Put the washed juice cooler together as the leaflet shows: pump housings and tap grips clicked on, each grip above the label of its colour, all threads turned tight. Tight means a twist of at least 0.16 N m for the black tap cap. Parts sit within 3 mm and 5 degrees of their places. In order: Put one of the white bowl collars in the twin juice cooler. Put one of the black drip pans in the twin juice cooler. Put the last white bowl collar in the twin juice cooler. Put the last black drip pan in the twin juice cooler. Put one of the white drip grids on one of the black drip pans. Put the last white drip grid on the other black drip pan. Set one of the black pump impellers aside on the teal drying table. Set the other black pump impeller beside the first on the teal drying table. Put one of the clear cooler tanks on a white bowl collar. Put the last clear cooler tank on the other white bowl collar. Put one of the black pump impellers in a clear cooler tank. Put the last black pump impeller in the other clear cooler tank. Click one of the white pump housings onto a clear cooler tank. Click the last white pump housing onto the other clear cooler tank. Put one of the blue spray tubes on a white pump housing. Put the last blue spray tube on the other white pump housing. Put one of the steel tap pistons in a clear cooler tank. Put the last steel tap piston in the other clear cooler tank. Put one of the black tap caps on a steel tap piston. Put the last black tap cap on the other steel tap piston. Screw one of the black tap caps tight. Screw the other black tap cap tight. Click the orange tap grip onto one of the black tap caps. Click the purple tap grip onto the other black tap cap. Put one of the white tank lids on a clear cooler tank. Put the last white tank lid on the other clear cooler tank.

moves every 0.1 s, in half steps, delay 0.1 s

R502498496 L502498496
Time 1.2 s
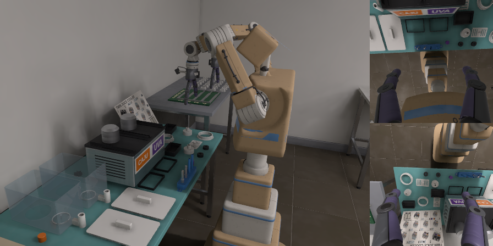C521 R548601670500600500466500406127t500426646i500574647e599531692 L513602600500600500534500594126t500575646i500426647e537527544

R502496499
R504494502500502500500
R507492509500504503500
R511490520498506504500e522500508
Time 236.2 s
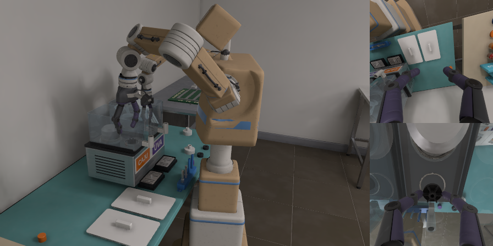C521 R455648637502600501533499594038t500475646i500529646e489549668 L456595486492600504450500413048t500533646i500468646e503521447

R503498500
hold
R503500500
R503506500500502503500
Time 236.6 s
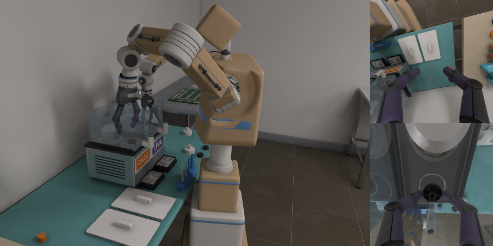C521 R455649637501600501533499594038t500475646i500529646e489551668 L456595486492600504450500413048t500533646i500468646e503521447

R504514502498502504500
R504516502
R503518500
R503518500
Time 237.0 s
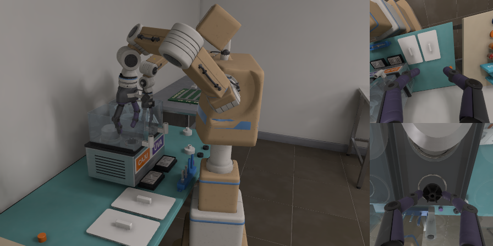C521 R455652637500600500534500594038t500475646i500529646e489553669 L456595487492600504450500413048t500533646i500468646e503521447

R503518500
R501518502
R501516502
R503510500
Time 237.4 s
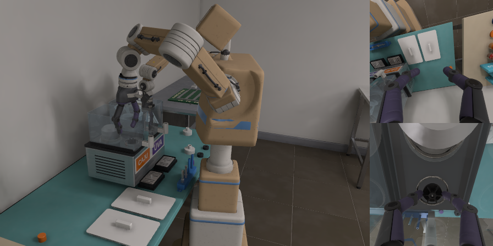C521 R455657637500600500534500594038t500475646i500529646e488556669 L456595486492600504450500413048t500533646i500468646e503521447

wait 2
Rt500504499i500494499
Rt500501500i500498500
Rt500499500i500501500
Rt500497500i500503500
Rt500494500i500505500
Rt500490500i500507500
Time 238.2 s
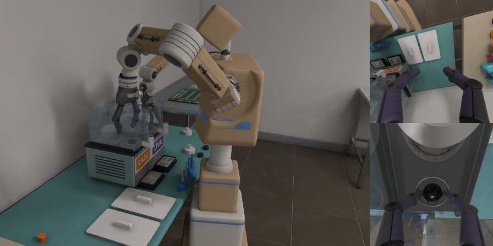C521 R455658637500600500534500594039t500474646i500530646e488557669 L456595486492600504450500413048t500533646i500468646e503521447

Rt500488501i500508501
Rt500487501i500510501
Rt500486501i500511501
Rt500485501i500512501
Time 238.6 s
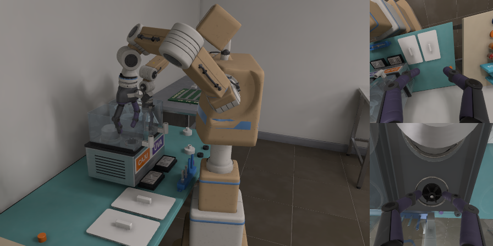C521 R455657637500600500534500594043t500471644i500530645e488557669 L456595487492600504450500413048t500533646i500468646e503521447

Rt500485502i500513502
Rt500484502i500514502
R500498497t500483503i500515502
R500486497t500482502i500516501
R500472497t500482502i500517501
R503466500t500493501i500510501
